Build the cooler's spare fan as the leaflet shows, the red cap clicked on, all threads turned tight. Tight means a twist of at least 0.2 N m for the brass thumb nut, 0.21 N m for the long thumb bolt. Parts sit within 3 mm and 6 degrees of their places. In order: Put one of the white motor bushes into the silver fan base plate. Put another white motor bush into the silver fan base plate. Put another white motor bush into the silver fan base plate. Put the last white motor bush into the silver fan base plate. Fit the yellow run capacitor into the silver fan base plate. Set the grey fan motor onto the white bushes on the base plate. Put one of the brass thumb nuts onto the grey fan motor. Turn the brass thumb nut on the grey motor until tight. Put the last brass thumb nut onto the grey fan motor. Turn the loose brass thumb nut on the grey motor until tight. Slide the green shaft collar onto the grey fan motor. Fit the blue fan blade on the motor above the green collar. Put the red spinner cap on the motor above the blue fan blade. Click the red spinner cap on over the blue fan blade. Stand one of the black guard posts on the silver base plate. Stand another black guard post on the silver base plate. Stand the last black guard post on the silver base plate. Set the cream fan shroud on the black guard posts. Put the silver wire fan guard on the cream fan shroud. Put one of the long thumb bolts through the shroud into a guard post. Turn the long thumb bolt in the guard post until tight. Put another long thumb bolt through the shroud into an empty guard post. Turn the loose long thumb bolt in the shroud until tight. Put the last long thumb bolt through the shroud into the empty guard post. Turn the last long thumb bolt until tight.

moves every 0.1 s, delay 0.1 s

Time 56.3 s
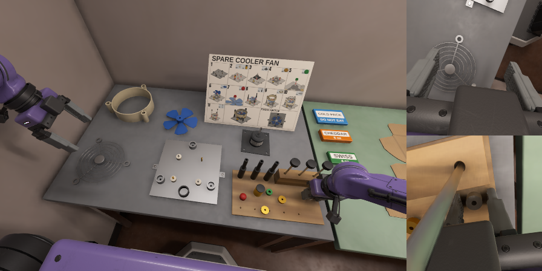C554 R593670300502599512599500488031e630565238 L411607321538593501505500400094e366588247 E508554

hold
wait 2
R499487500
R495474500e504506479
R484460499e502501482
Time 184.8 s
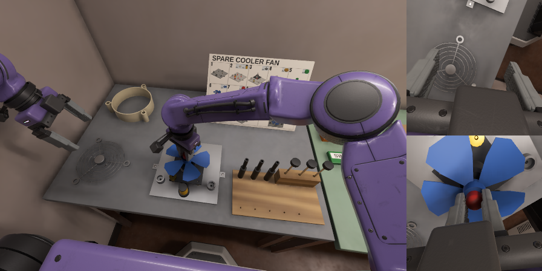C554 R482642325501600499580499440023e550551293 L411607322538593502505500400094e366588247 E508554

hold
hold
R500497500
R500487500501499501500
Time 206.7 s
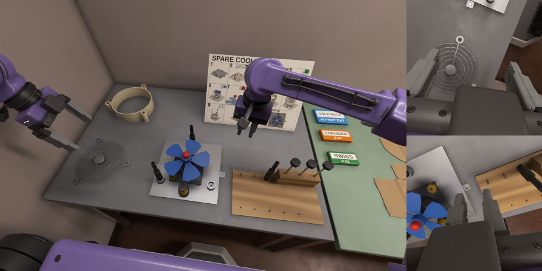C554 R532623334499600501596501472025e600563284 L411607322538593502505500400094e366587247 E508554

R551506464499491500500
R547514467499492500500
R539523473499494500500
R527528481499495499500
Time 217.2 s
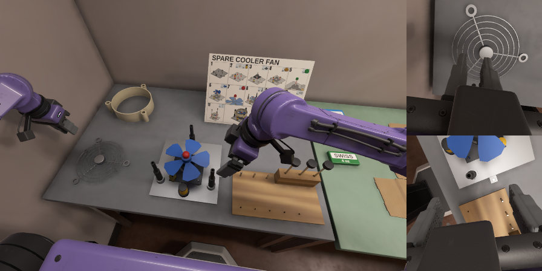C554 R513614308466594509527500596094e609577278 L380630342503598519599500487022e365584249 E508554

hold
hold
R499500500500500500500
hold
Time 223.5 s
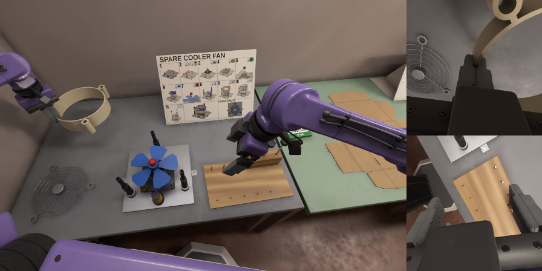C554 R514611308463593506516500599094e611577275 L361632357498600500572501569005e376560276 E508554

L559483479499536500500
L560487479499537500500
L560490478500537499500
L561490478500537499500
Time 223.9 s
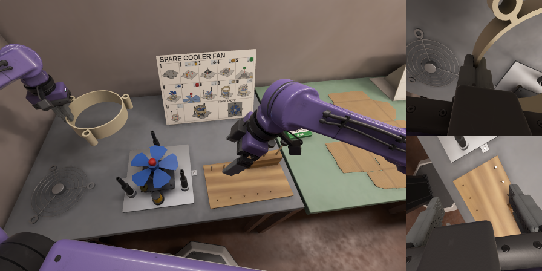C554 R514611308463593506516500599094e611577276 L381625350497600500595503531005e371561267 E508554

L561491477500536499500
L562490478500536500500
L562490478499534500500e503495505
L562490478499532499500e505491508
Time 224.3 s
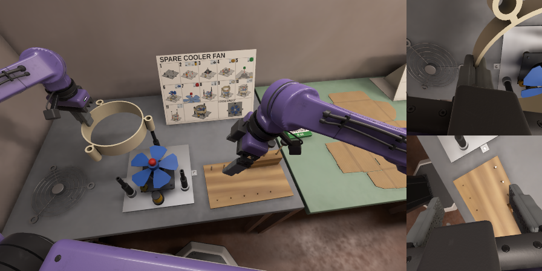C554 R514611308463593506516500599094e611577276 L402621343496600502599504486005e371561265 E508554

L562492477499529499500
L560494477500526499500
L553500480500520499500
L543508483499515499500
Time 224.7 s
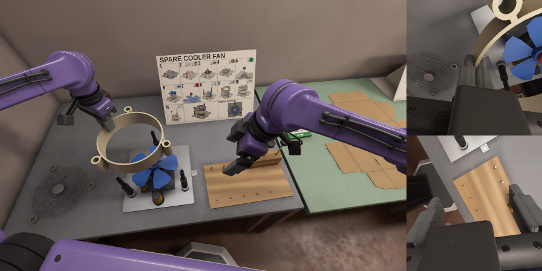C554 R514612308463593506516500599094e611578276 L424619335496600504587505451005e373557268 E508554

L527515490
L513517495499504499500
L503512498
hold
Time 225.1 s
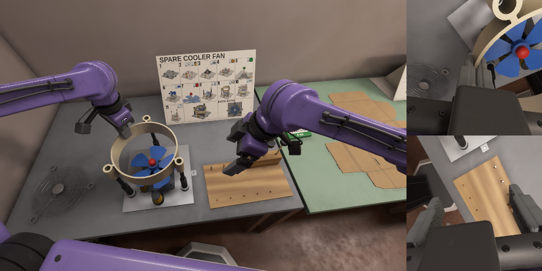C554 R514612308463593506516500599094e611578276 L435623332497600504580505440005e376554273 E508554

hold
hold
hold
hold
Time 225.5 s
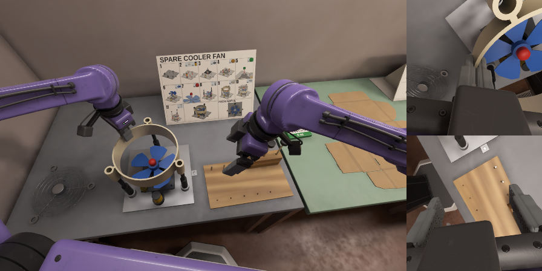C554 R514612308463593506516500599094e611578276 L435624331497600504580504440005e376554273 E508554

L501501500
L502502500
L502503499500500499500
L502503499
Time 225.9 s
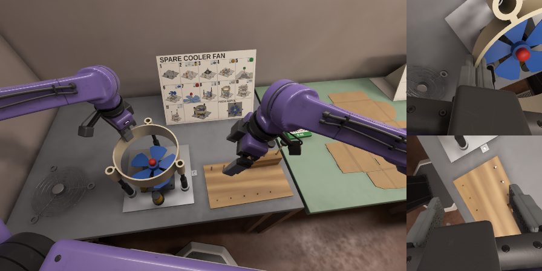C554 R514612308463593506516500599094e611578276 L435625331497600504580504440005e376554273 E508554

L500503499
L500502499499500499500
L499503500
L500503500
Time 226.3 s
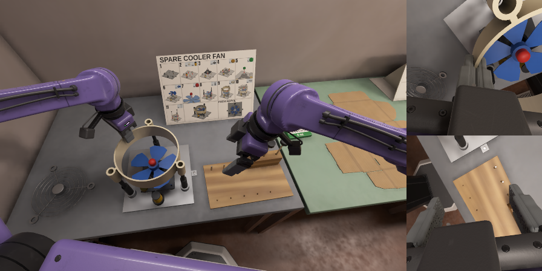C554 R514612308463593506516500599094e611578276 L435626331498600504580504440005e376555273 E508554

hold
L501501499
L501502499
L500503499
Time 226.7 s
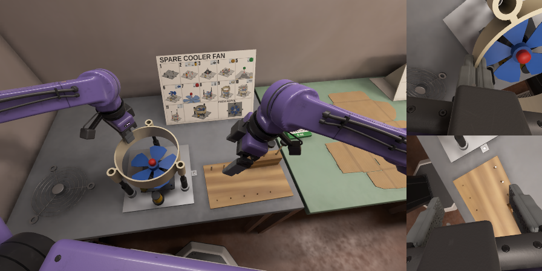C554 R514612308463593506516500599094e611578276 L435627331498600503580504440005e376555273 E508554

L500505500
L500505500499500499500
L500506500498500498500
L500506500
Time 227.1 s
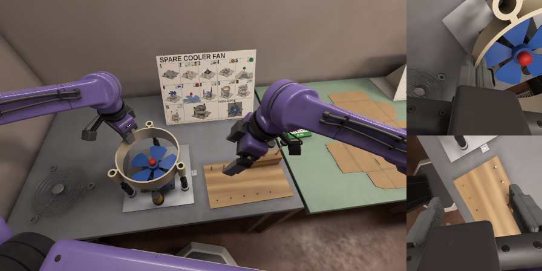C554 R514612308463593506516500599094e611578276 L435629331498600503580503440005e376555274 E508554

L500506500498500498500
L500506500
L500506500498500498500e499506501
L500506500
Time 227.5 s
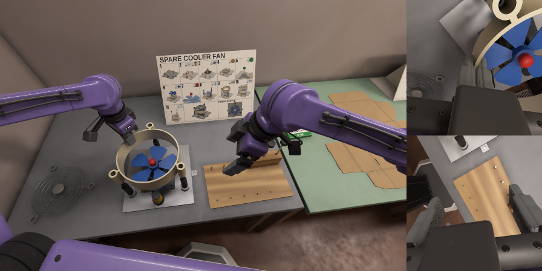C554 R514612308463593506516500599094e611578276 L435631331500600501580501440005e376556274 E508554

L500506500
L500506500
L500506500
L500505500
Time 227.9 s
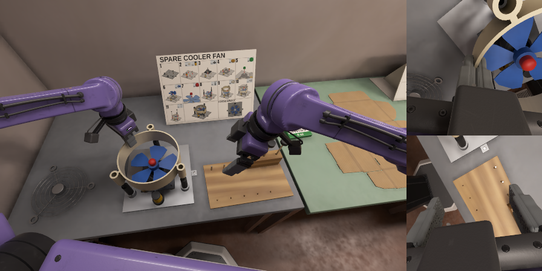C554 R514611308463593506516500599094e611577276 L435634332501600500580499440005e376557275 E508554

L500506499
L500506499
L500506499
L500506500
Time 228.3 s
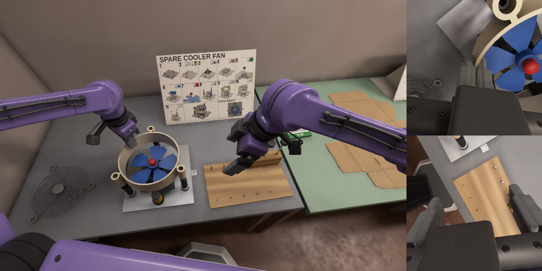C554 R514611308463593506516500599094e611577276 L435636331501600500580499440005e376558275 E508554

L500506500
L501506500
L501506499
L500506499
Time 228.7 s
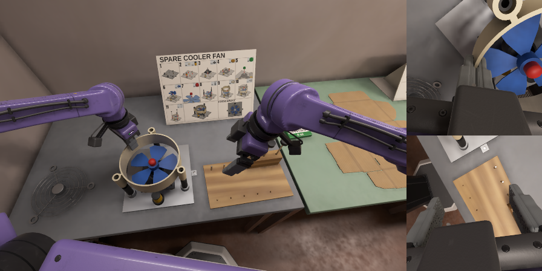C554 R514611308463593506516500599094e611577276 L435638332501600500580500440005e377558276 E508554

L500506499
L500506500
L500506500
L500505500
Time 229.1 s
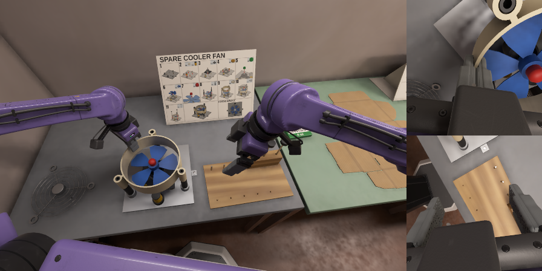C554 R514611308463593506516500599094e611577276 L435641332501600500580500440005e377558277 E508554

L500503499
hold
L500499500
hold
